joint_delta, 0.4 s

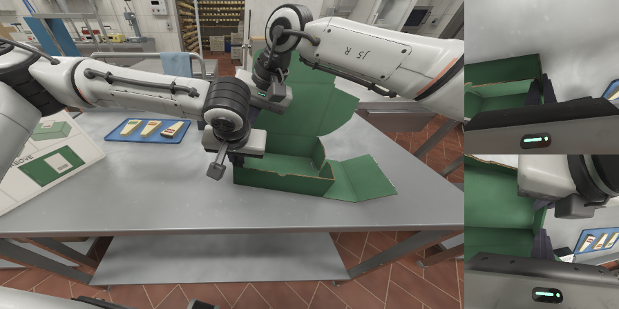R joints 105 7 -86 70 -79 81 -119, 530 73 916, 16 29 -94, -8 96 28, 0. L joints 108 28 -98 116 77 -83 91, 477 72 849, 46 0 -89, -2 100 -1, 8. Torso joints 194. Base. Head 13 41. Camera 148 17 1172, 74 16 -66, 22 -98 0

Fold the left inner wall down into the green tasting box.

R480492481498490493501501 L498498500491504500491515 T498 B500500500
